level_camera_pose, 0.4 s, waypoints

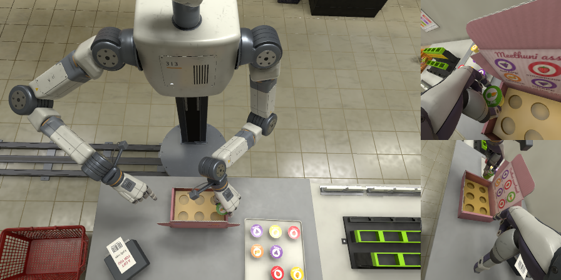R -220 1024 216, 0 100 0, 89 0 -46, 72, tips 15 -12 123, 15 106 124, 6 44 75, -10 40 66, -21 39 60. L 85 1067 161, -9 99 -9, -71 0 70, 24, tips 15 -20 124, 15 -73 125, 6 -45 63, -10 -43 55, -22 -42 51. Base. Camera 1987, 3 92 38, 100 -4 0
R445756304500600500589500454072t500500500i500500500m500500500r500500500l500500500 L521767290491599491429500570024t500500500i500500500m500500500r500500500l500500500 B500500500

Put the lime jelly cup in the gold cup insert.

Rm500499500 L484774286491599491429500570008t500489498i501511498m500500501
